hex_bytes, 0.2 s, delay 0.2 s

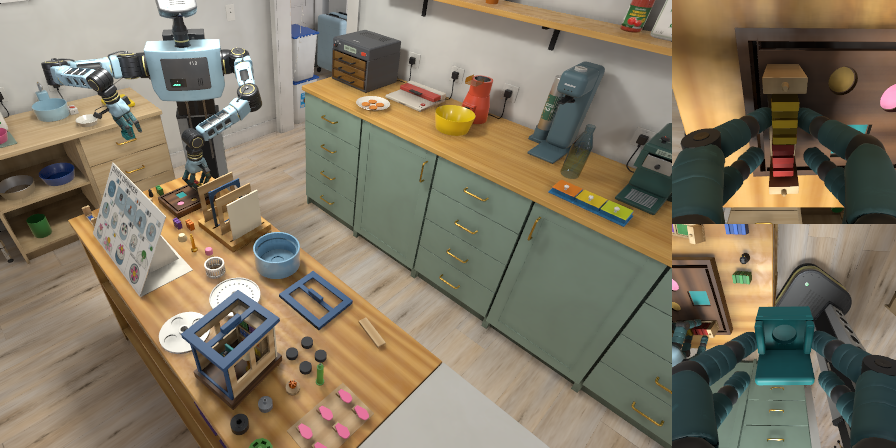R -803 816 1573, 17 97 19, -73 0 69, 37, tips 19 -26 131, 19 27 132, -19 38 131, -19 -38 131. L -552 1038 1512, -8 100 2, -69 -4 -72, 13, tips 19 15 131, 19 -14 131, -19 -25 131, -19 25 131. Base. Camera 1100, 2 63 77, 100 -4 0

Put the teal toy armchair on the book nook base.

800800800800800800CD08008008008008008008008008008008008008117FE8058067907FBFF4800800800800800800800800800800800800800800800
